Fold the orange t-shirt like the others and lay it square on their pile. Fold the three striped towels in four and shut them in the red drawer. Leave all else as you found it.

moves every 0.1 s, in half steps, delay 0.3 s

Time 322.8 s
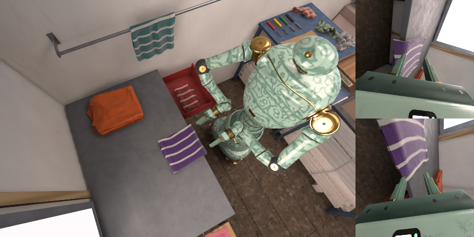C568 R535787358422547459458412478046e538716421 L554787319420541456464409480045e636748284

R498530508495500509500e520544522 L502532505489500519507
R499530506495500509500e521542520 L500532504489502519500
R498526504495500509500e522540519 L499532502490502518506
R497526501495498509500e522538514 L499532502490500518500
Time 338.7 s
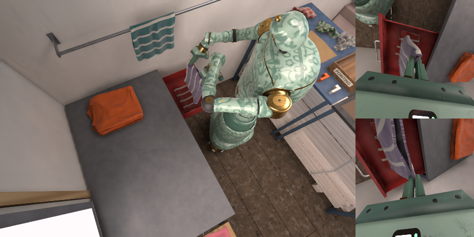C568 R525763463453585476424447462005e606745513 L546763423477597488414474457005e544714359

R502500500 L502500500
R502498500500498500500
hold
hold
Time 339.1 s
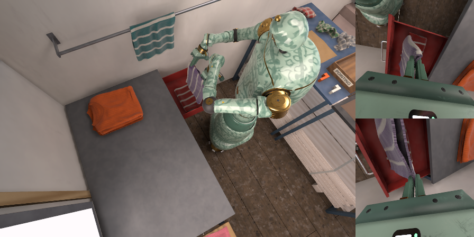C568 R527767464456587476424450459005e607745514 L549767425482598490414479453005e545717359

hold
hold
hold
hold
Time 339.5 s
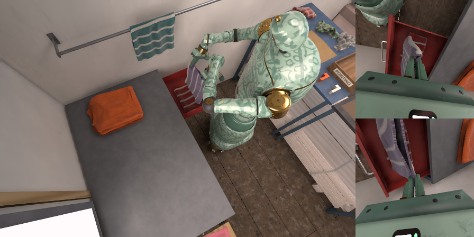C568 R527767464456587475424450458005e608745514 L549767425482598490414479453005e546717359

hold
hold
hold
hold
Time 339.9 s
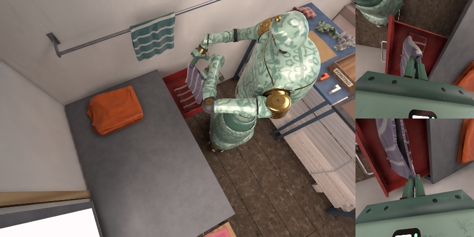C568 R527767464456587475424450458005e608745514 L549767425482598490414479453005e546717359

hold
hold
hold
hold
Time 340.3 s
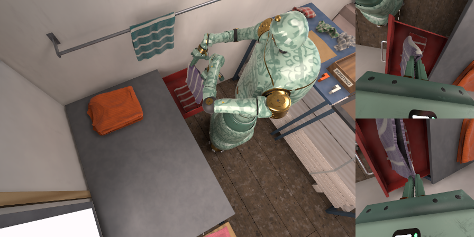C568 R527767464456587475424450458005e608745514 L549767425482598490414479453005e546717359

hold
R491516491502500498500 L493514493502498500500
R482530484504498496500 L484530486
R476532481505498495500 L478534481500498498500
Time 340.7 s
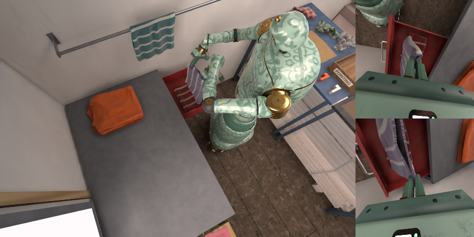C568 R527767464456587475424450458005e608745514 L549767425482598490414479453005e546717359

R474526481505500495500 L476528481
R472522481504500496500 L472524481500498500500
R467518478504500496500 L467520480
R465516478503500494500 L465518478
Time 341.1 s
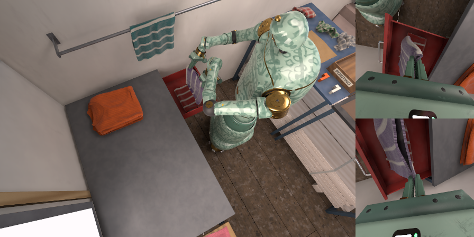C568 R523773461459588477423453456005e603747508 L545773422483598490415480452005e547722355

R465516480505500493500 L463516480
R468518482505502493500 L465520480e510520481
R470522483503502494500 L468522482502502500500
R472524483503502494500 L468526482
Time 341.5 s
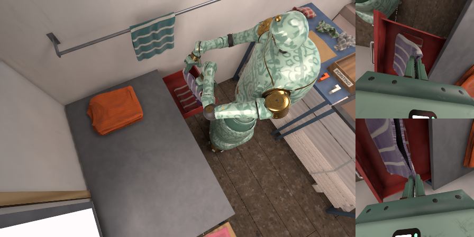C568 R515777456463591479421458455005e594747502 L537777417482598490415479451005e548724350

R472526485505502493500 L470528483502502500500
R472528485505502493500 L472528485
R472528485503502494500 L472528485500502498500
R474528487503502494500 L472530485
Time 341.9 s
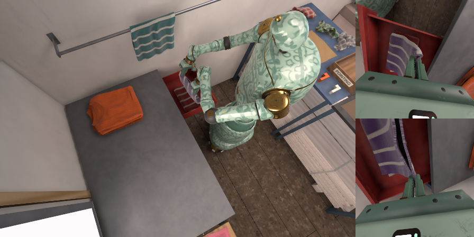C568 R509782453468593483418464455005e588746494 L530783414483598490414480452005e550729347

R474528487505502493500 L470530483502502498500
R472528485505502493500 L470528483
R474528485503502494500 L472528485
R474528487503502494500 L472530485502502500500
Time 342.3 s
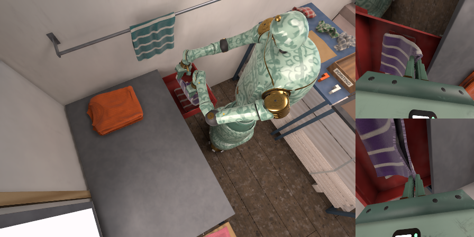C568 R503789450473595485416469455005e581744487 L524789411484598491414481453005e551731346

R472528485505500493500 L472530485
R472528485505500493500 L472528485
R476526487504502496500 L474526487502502498500
R487516491502502498500 L485516492
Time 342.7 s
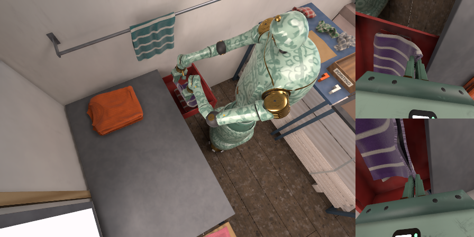C568 R496796447478597488414475456005e575740478 L517796407484598492413482455005e553733345

L496504496500500500500
hold
hold
hold
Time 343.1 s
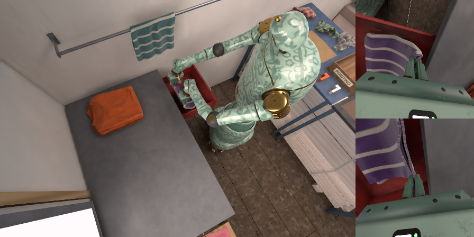C568 R492800445481598491413479456005e571736472 L512801405485599493412483455005e553734345

hold
hold
hold
hold
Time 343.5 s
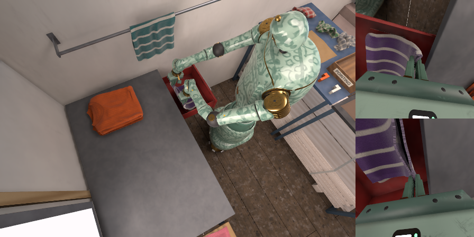C568 R492800445481598491413479456005e571736472 L512801405485599492412483455005e553734345

hold
hold
R509510507 L511510507
R518520512 L520522512500502502500
R524524513498502500500 L522526514498502502500
